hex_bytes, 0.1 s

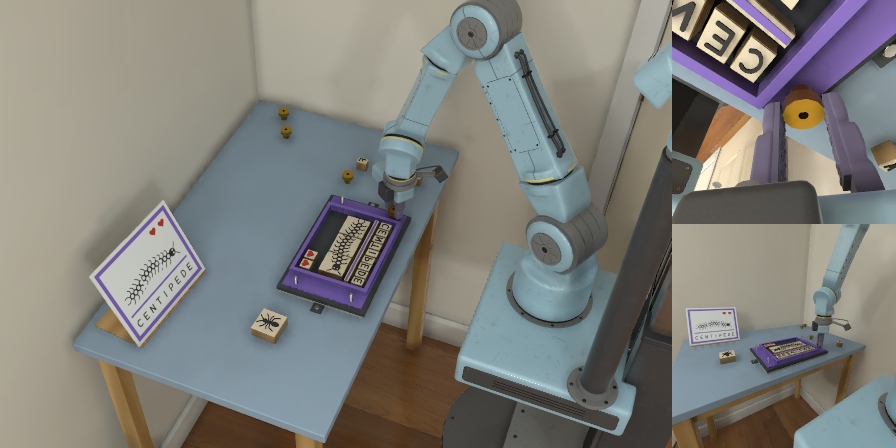R 131 1282 1281, 0 100 0, -50 0 87, 25. Base. Camera 1331, 0 72 70, 100 0 0

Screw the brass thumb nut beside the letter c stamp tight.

81C7FF8007F8813AC8FE3800800800
